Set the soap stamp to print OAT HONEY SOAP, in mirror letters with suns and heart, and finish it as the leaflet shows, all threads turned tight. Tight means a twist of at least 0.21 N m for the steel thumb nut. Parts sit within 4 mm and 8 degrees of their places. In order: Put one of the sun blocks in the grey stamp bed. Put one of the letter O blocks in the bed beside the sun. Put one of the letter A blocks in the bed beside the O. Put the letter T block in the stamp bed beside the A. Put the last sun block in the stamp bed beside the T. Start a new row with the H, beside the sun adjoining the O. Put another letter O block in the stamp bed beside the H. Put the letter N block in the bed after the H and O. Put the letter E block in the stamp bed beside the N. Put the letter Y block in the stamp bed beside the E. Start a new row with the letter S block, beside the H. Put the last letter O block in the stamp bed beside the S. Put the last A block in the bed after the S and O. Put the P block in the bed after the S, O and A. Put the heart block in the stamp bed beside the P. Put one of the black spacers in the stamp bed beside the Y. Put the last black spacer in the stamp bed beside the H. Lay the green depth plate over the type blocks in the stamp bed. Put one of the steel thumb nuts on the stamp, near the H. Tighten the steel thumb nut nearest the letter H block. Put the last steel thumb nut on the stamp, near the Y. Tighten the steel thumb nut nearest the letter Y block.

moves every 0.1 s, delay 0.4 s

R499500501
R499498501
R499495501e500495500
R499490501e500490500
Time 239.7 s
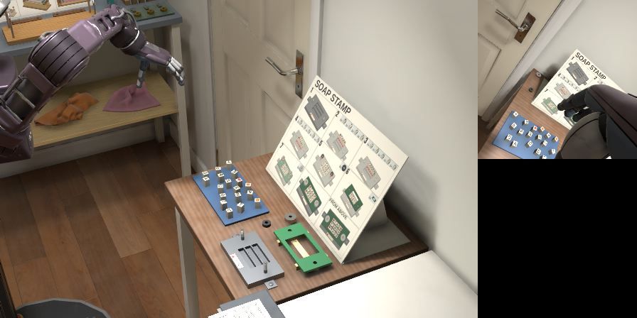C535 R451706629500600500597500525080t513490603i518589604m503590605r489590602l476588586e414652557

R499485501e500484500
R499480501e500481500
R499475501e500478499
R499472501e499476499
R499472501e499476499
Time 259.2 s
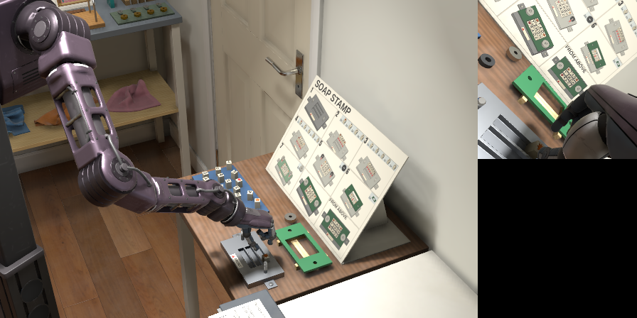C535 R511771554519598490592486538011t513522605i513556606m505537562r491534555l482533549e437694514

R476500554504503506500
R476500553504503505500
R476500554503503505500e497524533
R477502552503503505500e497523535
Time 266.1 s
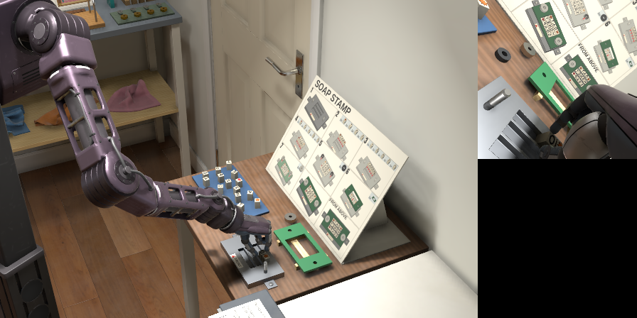C535 R510778555520597488590486540009t513524604i513554606m506538553r492535547l482535543e438698518

R496476508m500500503r500499504
R489474521501499501500m500500502r500500502l500500501
R482480535501498503500m500500502l500500501e507492498
R476489548501497504500r500500501l500500501e507503507
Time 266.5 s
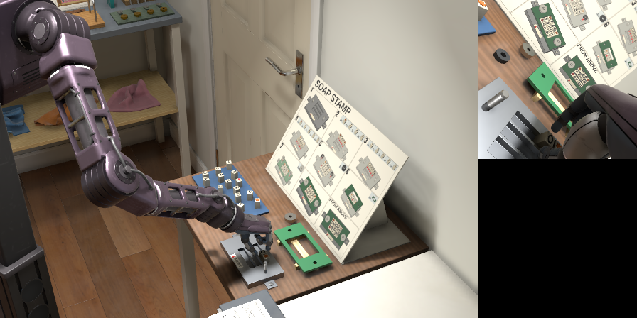C535 R510777555520597488590486540010t513523604i513556606m506536557r492534552l482533546e438698518

R473497555502497504500m500500502l500500501e504514515
R473500556502497504500l501500502
R472500556502496505500
R472499557503496506500
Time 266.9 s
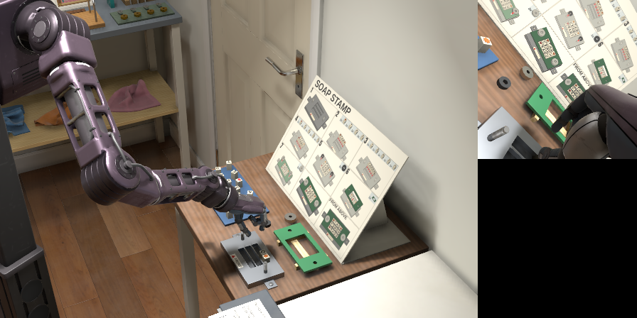C535 R505768564518598490590488542011t513522604i513556606m506536561r492534555l482533548e439693514

R472500557503496506500
R472500556503496505500
R472500555503496505500
R472499556503496505500e497520535
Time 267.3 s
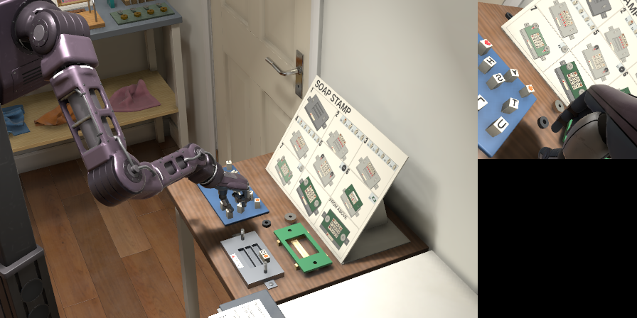C535 R495768586513599493589492546011t513522604i513556606m506536562r492534555l482533550e440700521

R473502553503497504500e496519536
R475505550502498503500e493518537
R481512538502498502500
R488518523
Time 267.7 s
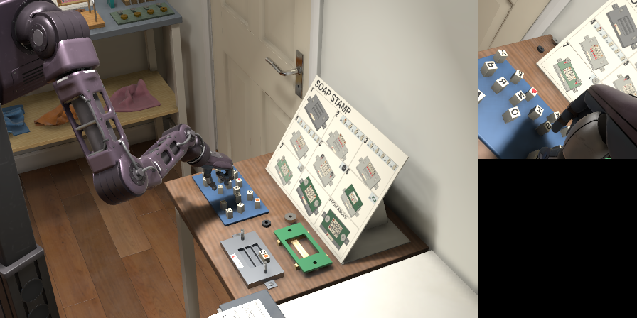C535 R484768609506600498587496550011t513522604i513556606m506536562r492534555l483533550e439710534

R494518509
R498510502
hold
hold
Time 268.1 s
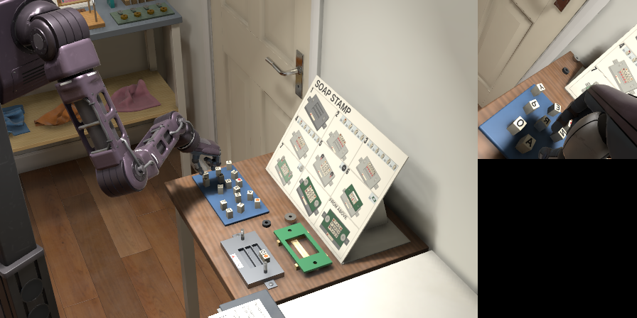C535 R476771627502600501585498553011t513522604i513556606m506536562r492534555l483533550e437717548

hold
R499505501500501501500
R499510501500502501500
R499511501500502500500
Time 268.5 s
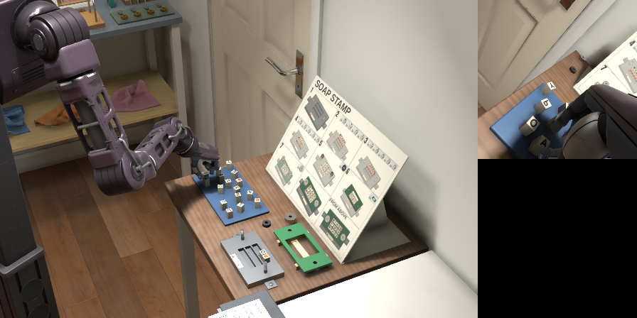C535 R475775628502600501585498553011t513522604i513556606m506536562r492534555l483533550e435718551

R500507500
hold
hold
hold
hold
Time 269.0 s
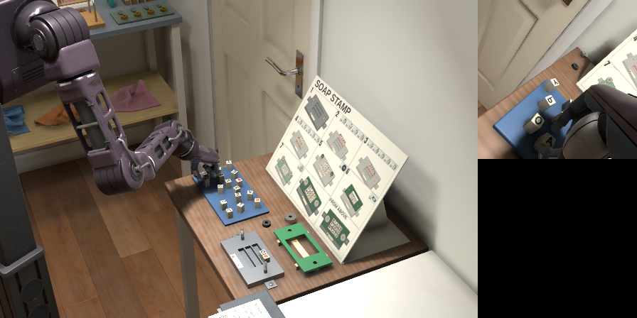C535 R475778628501600501586498551011t513522604i513556606m506536562r492534555l483533550e434719553

R499500501t500504500i501494500
hold
Ri501494500
Rt500503501i500494500
Rt500503500i500494500
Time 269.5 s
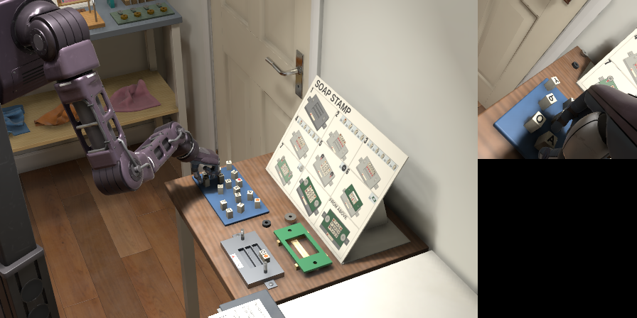C535 R475779628501600501586498551011t513522604i513556606m506536562r492534555l483533550e434719553

Rt500502499i500496498
Rt501507497i502492496m500500499r500500499l500500499
Rt501512496i502489495m500500497r500500497l500500498
R499495500
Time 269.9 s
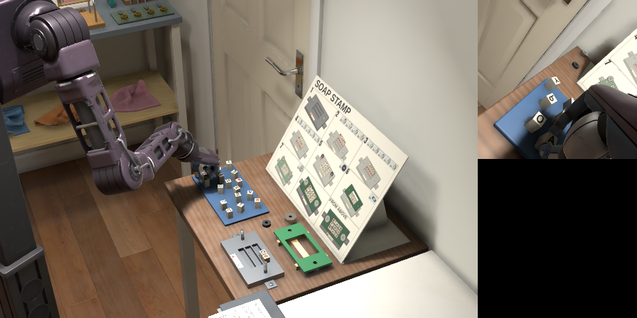C535 R475779628502600501586498551005t513526605i513550606m506536562r492534555l483533550e434719553

R499485500m500500497l501500498
R502474495m500500497r500500498l501500498
R507467486499501499500r500500498
R513472472499501497500m500500497r500500498l500500498
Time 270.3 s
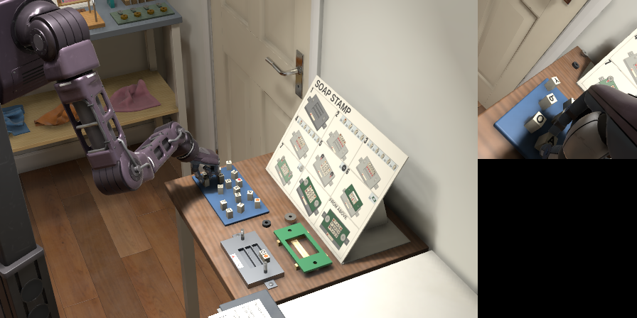C535 R475779628501600501586498551003t513526604i514548605m506536560r492534554l482533549e434719553

R520483458499502496500e511481462
R524494449498502495500m500500497r500500498l500500498e510478458
R526498447498503494500e506477460
R526500446498503493500e501477462
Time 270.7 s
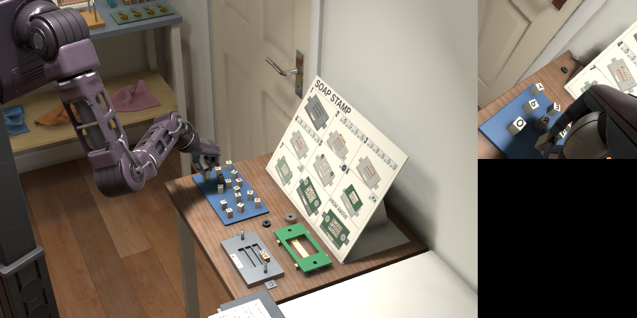C535 R477769624502600501586498550003t512526604i513548605m506536557r492534551l483533547e436717549

R526500446498503492500m500501499r499501498l500501499e499476465
R525500447498503492500
R526500447499503493500
R526500446499503493500
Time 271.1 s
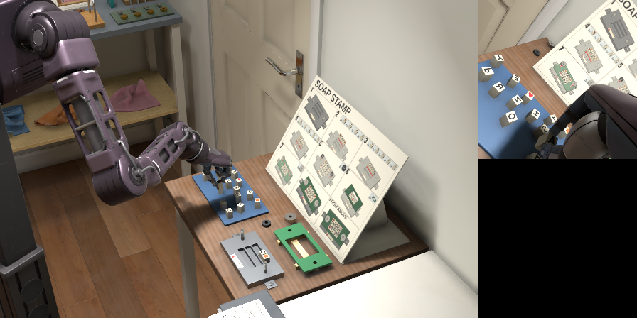C535 R487766604510600498588492548003t512526604i513548605m506536554r492534549l483533545e439709533

R526501446499503493500m500501499r500501499l500501499
R524505450498503494500
R522511455499502495500
R516518467499502497500
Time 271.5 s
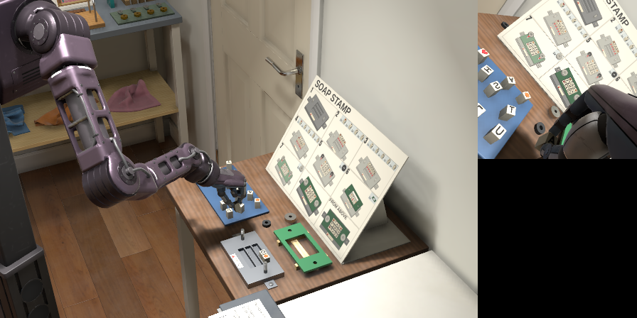C535 R497766582519598496588484544004t512526604i513548605m506537553r491534548l482534544e437700520

R508523483499501498500
R502520496
R499511501
hold
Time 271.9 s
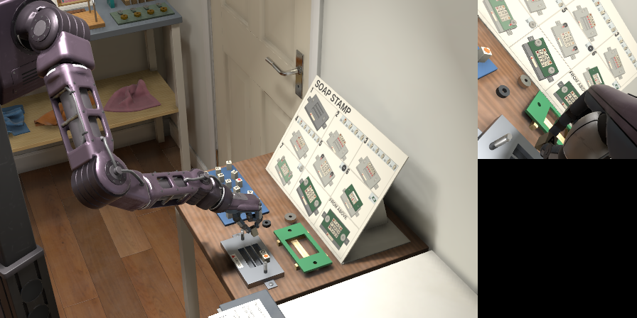C535 R507769562526596494588478542004t512526604i513548605m506538552r492535547l482535543e434695514

hold
R500500501
hold
R503502500500501500500
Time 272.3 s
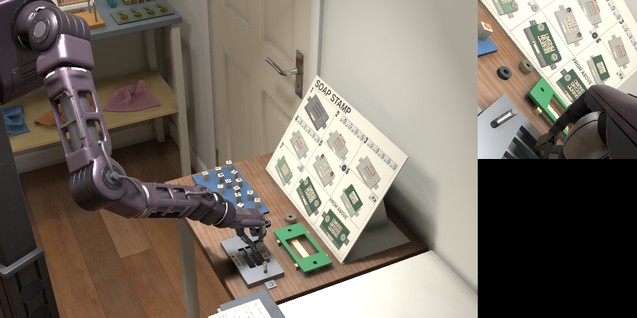C535 R508775559527596493588478542004t512526604i513548605m506538552r492535547l482535543e432700517

R505504499500502500500
R504504500
R501503501
R498502500
R496502499499500501500
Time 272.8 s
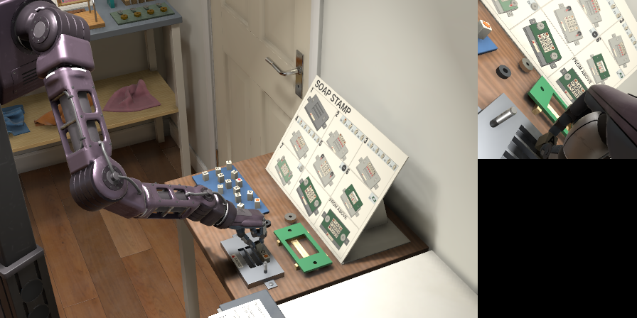C535 R508776559527596493589478541004t512526604i513548605m506538552r492535547l482535543e432700518

R499502501498501505500t502512496r500501500
R502503503496501508500e529484498
R503503502496501507500
hold
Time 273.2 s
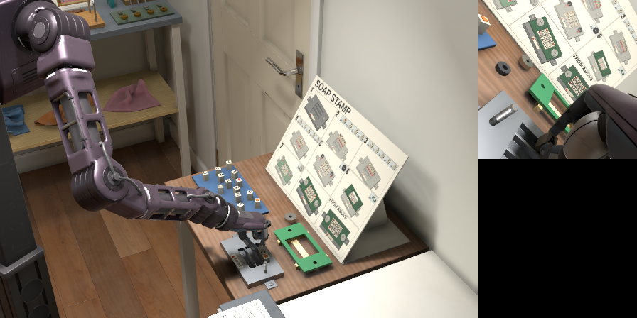C535 R509777558527596493589478540004t512526604i513548605m506538552r492535547l482535543e432701519

hold
hold
hold
Rt501505498i501494498
